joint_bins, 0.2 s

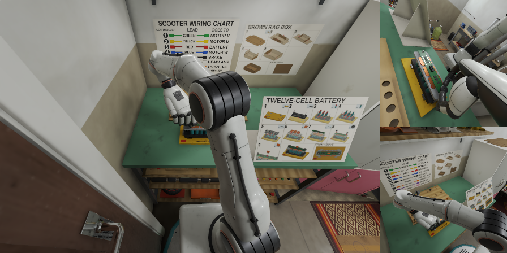R joints -23 30 79 -61 140 117, 521 146 94, -1 -3 -100, -84 -54 2, 9, tips 24 45 154, 25 86 156, 9 64 89, -14 61 80, -31 60 72. Torso joints 371. Base. Camera 20 153 635, 66 -4 -75, -5 -100 0

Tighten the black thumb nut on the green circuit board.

138 133 121 147 136 160 0 128 128 128 128 128 128 128 128 128 128 128 128 128 128 128 128 128 128 128
